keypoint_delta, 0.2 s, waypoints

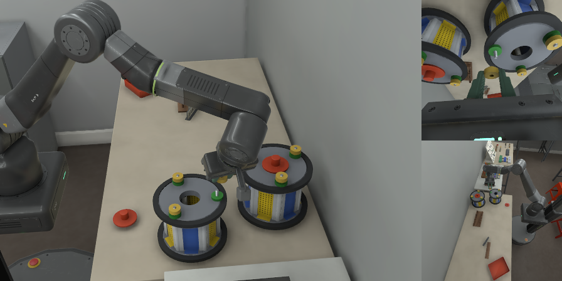R 12 692 809, -17 84 52, -95 1 -33, 25. Base. Camera 903, -1 59 81, 100 2 0

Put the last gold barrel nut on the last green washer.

R492502502469501490517500505 B500500500
